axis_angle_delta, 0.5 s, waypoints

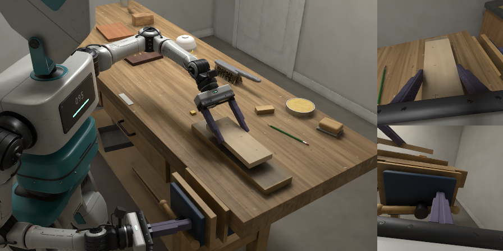R 490 -109 902, 85 53 -9, 53 -85 2, 0. L 576 188 1034, 58 -57 -59, -72 -69 -3, 90. Camera 667 -871 1786, -18 81 -56, 97 23 0

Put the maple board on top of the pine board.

right position: 0.2 -0.3 -0.5; rotation: -0.59 0.28 -0.75 0.2
left position: 0.3 0.4 -0.2; rotation: -0.77 0.15 0.62 2.4; gripper: 8.0
